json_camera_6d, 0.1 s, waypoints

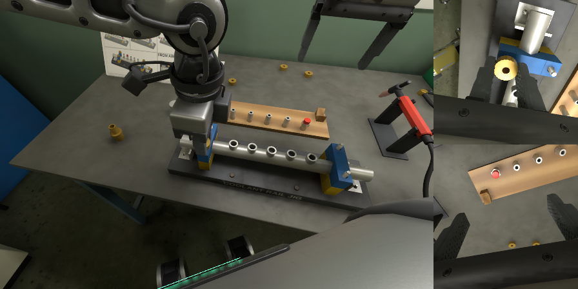R 220 -166 335, 3 51 86, -96 -23 17, 99. L -25 -5 341, 0 59 80, 22 -79 58, 26. Base. Head -17 54. Camera 388, 0 -59 -80
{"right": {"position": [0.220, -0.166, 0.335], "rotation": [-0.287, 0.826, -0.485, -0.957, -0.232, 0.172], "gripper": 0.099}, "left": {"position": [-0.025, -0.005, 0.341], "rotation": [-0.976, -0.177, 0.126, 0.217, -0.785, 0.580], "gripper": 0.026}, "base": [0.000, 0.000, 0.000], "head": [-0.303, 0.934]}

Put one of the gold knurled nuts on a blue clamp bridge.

{"right": {"position": [0.220, -0.166, 0.335], "rotation": [-0.295, 0.823, -0.485, -0.955, -0.238, 0.176], "gripper": 0.099}, "left": {"position": [-0.025, -0.003, 0.344], "rotation": [-0.976, -0.171, 0.133, 0.217, -0.786, 0.579], "gripper": 0.001}, "base": [0.000, 0.000, 0.000], "head": [-0.305, 0.933]}
